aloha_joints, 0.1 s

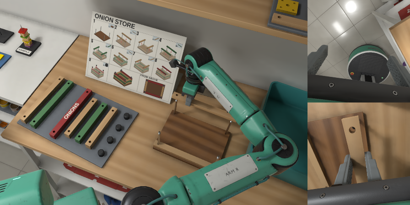R joints 97 93 -90 104 -86 98 -30, 431 -596 148, -3 4 -100, 66 -75 -5, 23. L joints 101 42 -90 88 98 -97 46, 646 250 212, 0 0 -100, 0 -100 0, 110. Torso joints 614. Base. Camera -114 -180 1060, 52 -25 -81, -40 -91 2
[1.758, 0.735, -1.572, 1.536, 1.705, -1.699, 0.810, 1.00, 1.690, 1.622, -1.570, 1.808, -1.508, 1.712, -0.530, 0.21, 0.614, 0.000, 0.000, 0.000]

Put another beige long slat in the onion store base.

[1.758, 0.735, -1.572, 1.536, 1.705, -1.699, 0.810, 1.00, 1.682, 1.623, -1.574, 1.807, -1.512, 1.701, -0.534, 0.00, 0.614, 0.000, 0.000, 0.000]
